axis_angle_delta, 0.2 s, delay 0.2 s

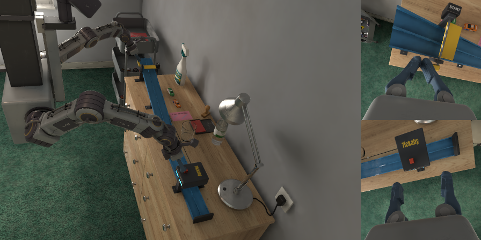R 527 -377 1040, 43 1 -90, 1 -100 -1, 72. L 559 478 999, 50 0 -87, 1 -100 0, 0. Base. Camera 152 -1047 1912, 34 68 -65, 93 -32 16

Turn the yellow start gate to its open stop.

right position: 0.0 0.0 0.0; rotation: -0.92 -0.36 0.16 0.1
left position: -3.4 -0.1 7.7; rotation: 0.69 0.37 -0.62 0.2; gripper: 5.3
base: 0.0 0.0 0.0
